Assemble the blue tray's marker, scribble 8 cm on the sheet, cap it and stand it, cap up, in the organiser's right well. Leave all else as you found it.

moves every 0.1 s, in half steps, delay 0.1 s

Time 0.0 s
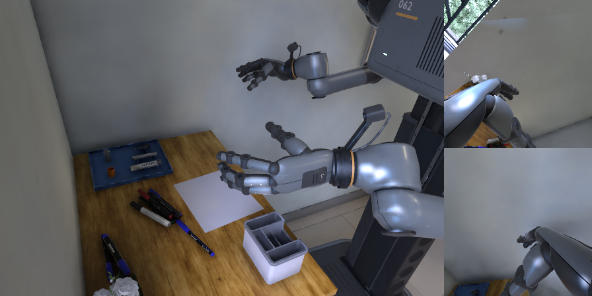C533 R525593490416552485479495598096t517487622i529606624m506607625r482607621e652574506 L515571360432503573571480567096t517513622i529394624m506393625r482393621e650591341

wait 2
Rr501490501
Rr504458495
Rr505437468
Rr504448448
Rr501476453
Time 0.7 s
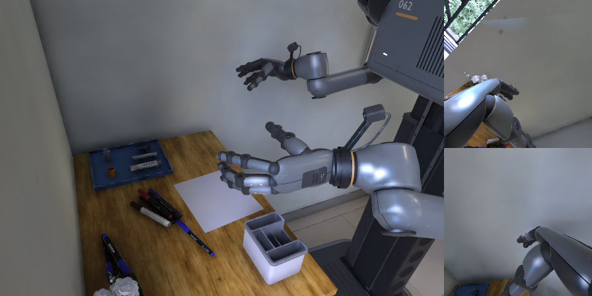C533 R525593490416552485479495598096t517487622i529606624m506607625r487552604e652574506 L515571360432503573571480567096t517513622i529394624m506393625r482393621e650591341

Rr500496476
Rr500500492
hold
Lm500502500
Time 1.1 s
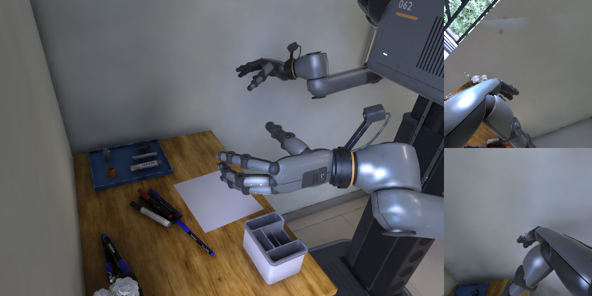C533 R525593490416552485479495598096t517487622i529606624m506607625r487540567e652574506 L515571360432503573571480567096t517513622i529394624m506393625r482393621e650591341

Lm500519499r501511502
Lm500544486r504542495
Li500501500m500556464r505563468
Lm500542457r504552450
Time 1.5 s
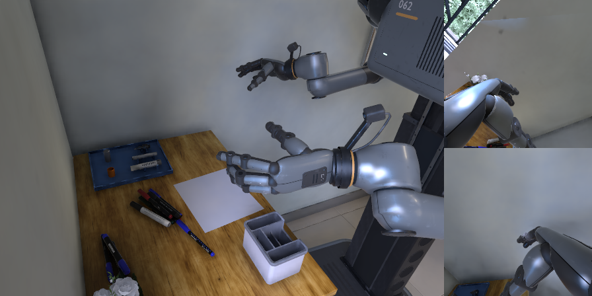C533 R525593490416552485479495598096t517487622i529606624m506607625r487540567e652574506 L515571360432503573571480567076t517513622i529395624m506446601r487448604e650591341

Lm500519468r501525456
hold
Lm500502493r500501493
Rt500501500 Li500501501m500500496r500499495
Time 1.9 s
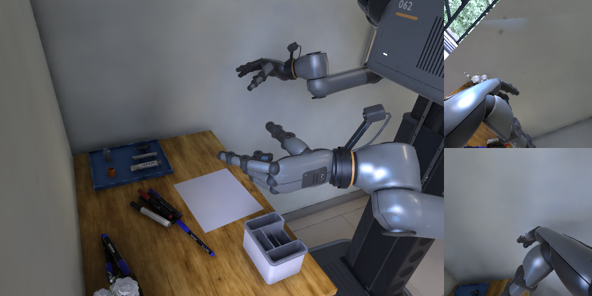C533 R525593490416552485479495598096t517487622i529606624m506607625r487540567e652574506 L515571360432503573571480567071t517513622i529395624m506456578r487461571e650591341

R500498500t500506502i499494501m500494500 L500498500t500494502i499511502m500500497r500499496
R500496500t500511502i499489501m500488500 L500496500t500489502i498517502
Rt500514502i499489501m500488500 Lt500488501i499514500
Rt500511500i499488500m500488500 Lt500488500i499509499
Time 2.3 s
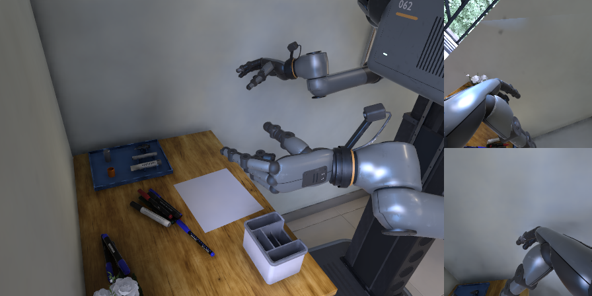C533 R525593490416552485479495598082t517498624i528595625m506597625r487540567e652574506 L515570360432503573571480567053t517503624i527411625m506456575r487460567e650591341

Rt500509499i499488500m500488500 Lt500490500i499509500
Rt500509499i499489500m500488500 Lt500488500i499512500
Rt500511500i499489500m500488500 Lt500488500i499512500
Rt500513500i499489500m500488500 Lt500490500i499510500
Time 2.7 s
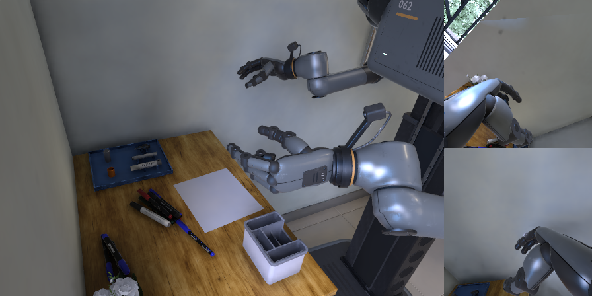C533 R525593490416552485479495598056t517509623i527582625m506582625r487540567e652574506 L515570360432503573571480567033t517489624i526423625m506456575r487460567e650591341

R499500499t500511500i499494500m500490500 Lt500491500
R496506493499498499500t500508500i499495500m500495500 Lt500492500
R488518480497496494500t500502500i500497500m500497500 Lt500499500i500506499m500500499r500500499
R481530465497492492500t500502500i500497500 Lt501489498i499515496m500500497r500500497
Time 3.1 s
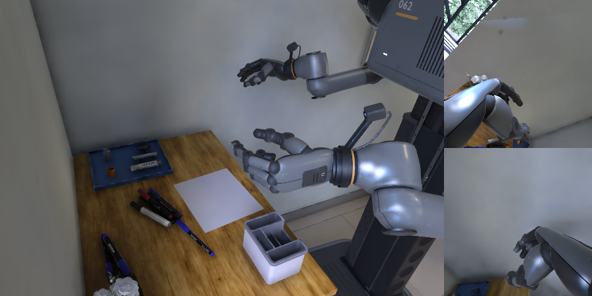C533 R523595487418554482477497597037t517520624i526573625m506573625r487540567e651576506 L515570360432503573571480567020t517481624i525431625m506456575r487460566e650591341

R472540448496488487500t500504499i500496499m500496499r500500499e456534499 Lt500498500i500499500m500501500r500501500
R465548430496484485500t500501500i500499500m500499500r500500499e441540498 Lm500500501r500500501
R462554413495480482500r500500501e431544491
R459554396498474479500r500500501e422546486
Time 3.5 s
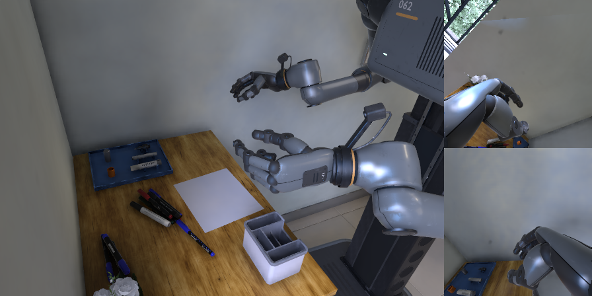C533 R517605473426561472466503594033t517522623i526572625m506571624r487540566e639585505 L515570360432503573571480567018t517478624i526430625m506456575r487460567e650591341

R459552382501468479500m500501500e411544483
R460548372504464479500e404540479
R463542366508460477500e396534475
R468534366512458479500e392526470
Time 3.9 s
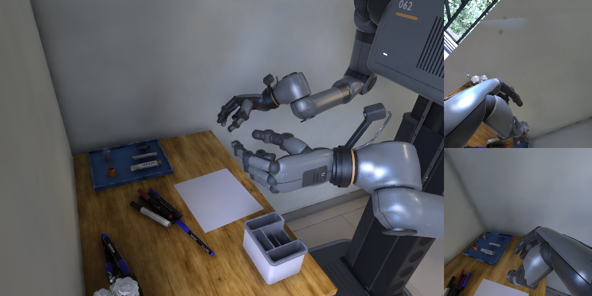C533 R508616444446572457444507582034t517521624i526572625m506572624r487540567e617594500 L515570360432503573571480567019t517478624i526429625m506456575r487460567e650591341

R473528370517456480500e392518468
R478522379520458483500e395510465
R483514391521460487500e402500466
R486508405522462488500e410494466
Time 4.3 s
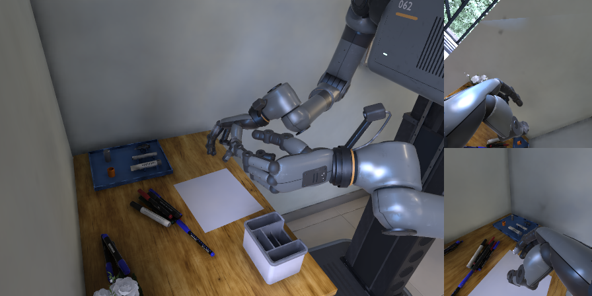C533 R504622418470584456422505562034t517521624i526572625m506572624r487540567e594596492 L515570360432503573571480567019t517478624i526429625m506456575r487460567e650591341

R488504421523466491500e419490469
R491502438520470494500e432488473
R491500452518476495500e446486478
R492498468514482497500e459486482
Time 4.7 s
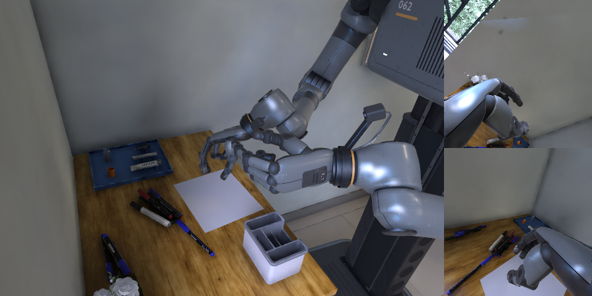C533 R502623403484592465410501543034t517521624i526572625m506572624r487540567e579593486 L515570360432503573571480567019t517478624i526429625m506456575r487460567e650591341

R494498480508490497500e473490488
R498500490504494499500
hold
hold
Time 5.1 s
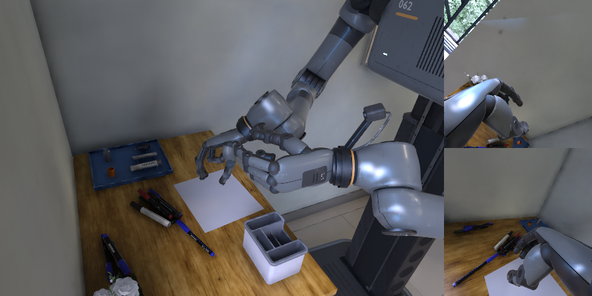C533 R501623401487594468408500538034t517521624i526572625m506572624r487540567e575592484 L515570360432503573571480567019t517478624i526429625m506456575r487460567e650591341

hold
L500498500503500500500
L499492504510502501500
L497484509521502501500e494498492
L495476511535504501500e493494485
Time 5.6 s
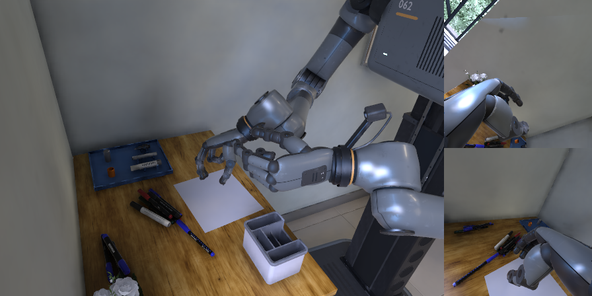C533 R501623401487594468408500538034t517521624i526572625m506572624r487540567e575592484 L515568361433494574572473564019t517478624i526429625m506456575r487460567e650591340

L495468511548506499500e490492485
L493466510559508499500e487490482
R500500500 L489464506571508496500e486490478
L484466499582508490500e483488475
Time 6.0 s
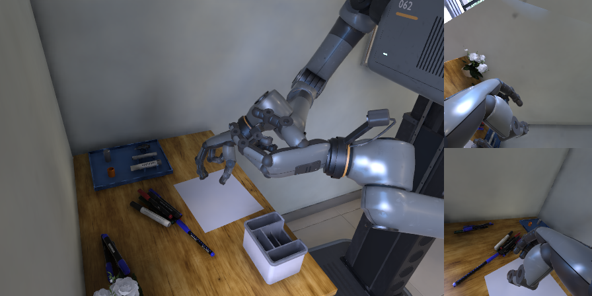C533 R501623401487594468408500538034t517521624i526572625m506572624r487540567e575592484 L513560363436466568574449544019t517478624i526429625m506456575r487460567e647589336

L483472492592506486500e483484472
L479482482599506482500e483482472
L473494471604506476500e481482471
L468512461608504472500e480478469
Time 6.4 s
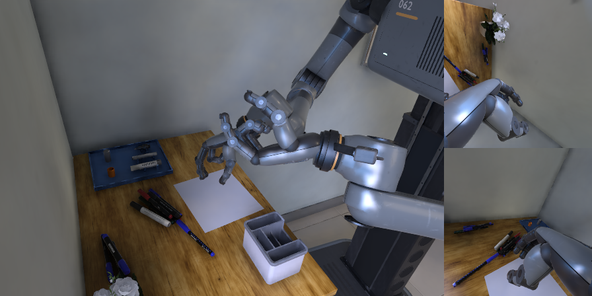C533 R501623401487594468408500538034t517521624i526572625m506572624r487540567e575592484 L507555356429436527562424483019t517478624i526429625m506456575r487460567e643585330

L465530455611500466500e480476466
L464550451611496460500
L467566448611492457500
L471582447608486455500
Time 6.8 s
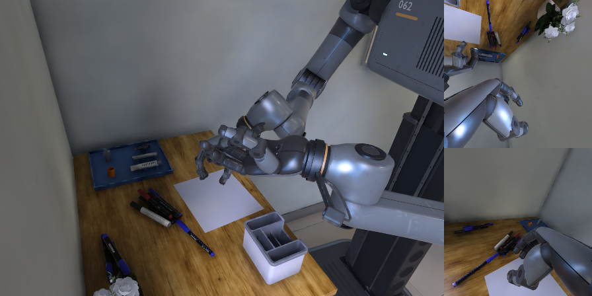C533 R501623401487594468408500538034t517521624i526572625m506572624r487540567e575592484 L500566345413455482545442432019t517478624i526429625m506456575r487460567e638580323

L478592448604482453500
L487598451598478453500
L497598455591474455500
L505596460583470458500
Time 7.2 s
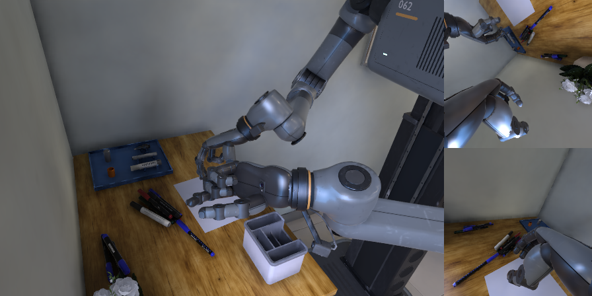C533 R501623401487594468408500538034t517521624i526572625m506572624r487540567e575592484 L497592332415520452547492412019t517478624i526429625m506456575r487460567e635574317

L512590464574468461500
L517580469565468465500
L518568473555470470500e491474480
L518554476543474475500
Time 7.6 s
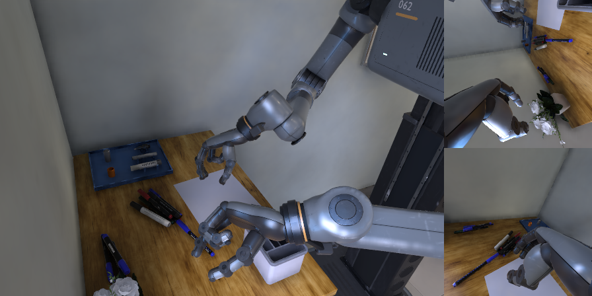C533 R501623401487594468408500538034t517521624i526572625m506572624r487540567e575592484 L501610325437562453568515428019t517478624i526429625m506456575r487460567e633569313

L517542480534478480500
L513528490524484487500
L508516494513492493500
L504508499504498496500
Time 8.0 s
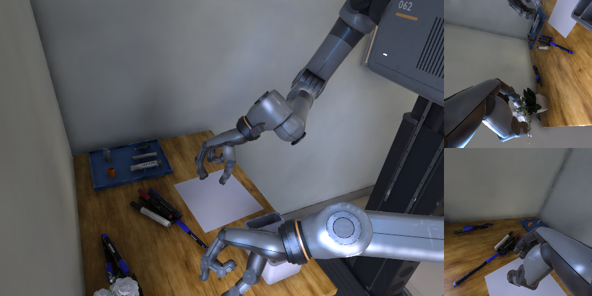C533 R501623401487594468408500538034t517521624i526572625m506572624r487540567e575592484 L504617323447574458576519438019t517478624i526429625m506456575r487460567e632567312

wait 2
L500498500500500500500
B500500499
B500500491
B500500475
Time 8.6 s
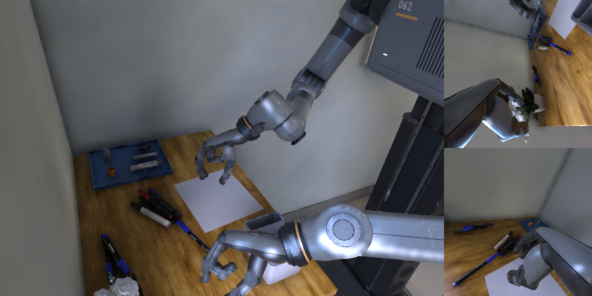C533 R501623401486594468408500539034t517521624i526572625m506572624r487540567e576592485 L503617324448574459576518437019t517478624i526429625m506456575r487460567e631567312

R500500503 L497500503 B500500455
R497500506 B500500442
L497498506 B500500438
R500500503 B500500442
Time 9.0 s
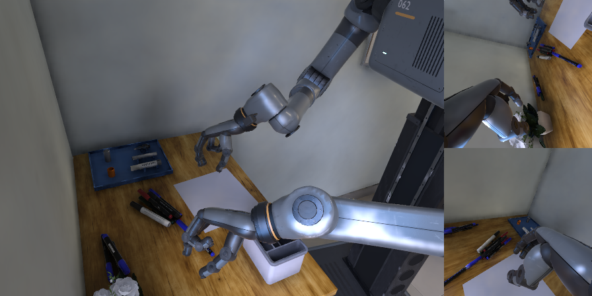C533 R498623424482594471415500553034t517521624i526572625m506572624r487540567e585592494 L488617347442574467565518426019t517478624i526429625m506456575r487460567e613567315

B500500452
B500500468
L501500496 B501500487
R500500494 L501500496 B508500494
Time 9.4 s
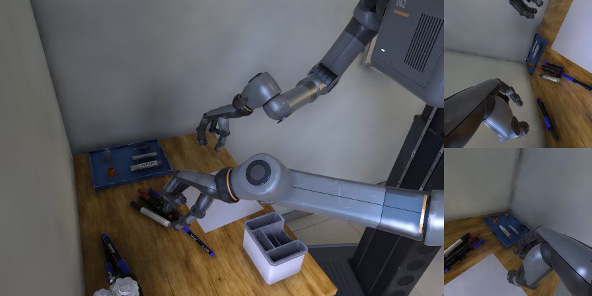C533 R498623439479594472421500561034t517521624i526572625m506572624r487540567e592592500 L480617364439574473557518420019t517478624i526429625m506456575r487460567e601567318

B522500488
B536499476
R489508503 B548499467
R490506507 B555498463
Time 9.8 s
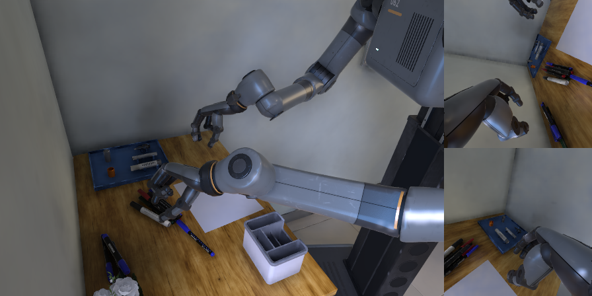C533 R488622444477594474424499565034t517521624i526572625m506572624r487540567e582592502 L467616370437574477553519417019t517478624i526429625m506456575r487460567e580567320

B557498462
L501498501 B553498464
B546499470
R504498499 B534499478
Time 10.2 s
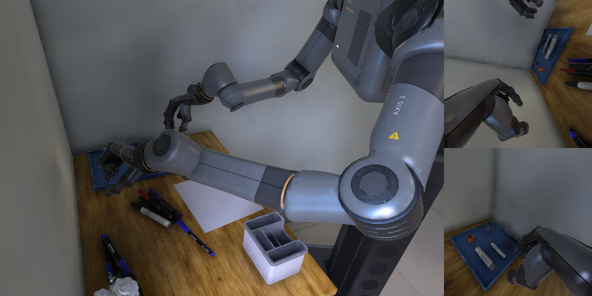C533 R466623462475594476432500573034t517521624i526572625m506572624r487540567e567592507 L436617390435574484543518412019t517478624i526429625m506456575r487460567e545567327

B520499488
R506496497 L508494497
L510494496
hold
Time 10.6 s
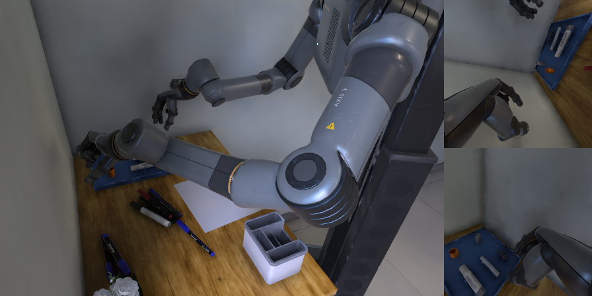C533 R459623467474594477434500575034t517521624i526572625m506572624r487540567e564592508 L427617396435575486540518410019t517478624i526429625m506456575r487460567e538567328

hold
hold
hold
hold
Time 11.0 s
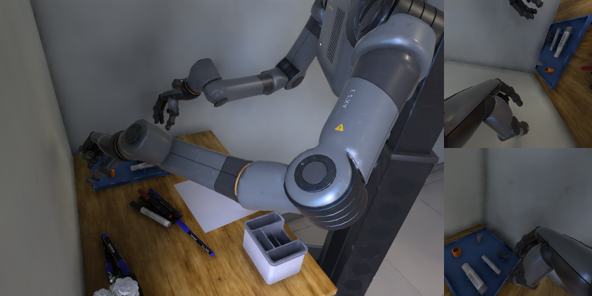C533 R459623466474594477434500575034t517521624i526572625m506572624r487540567e564592508 L428617395435574486541518410019t517478624i526429625m506456575r487460567e538567328

hold
hold
R500500500
R499502499
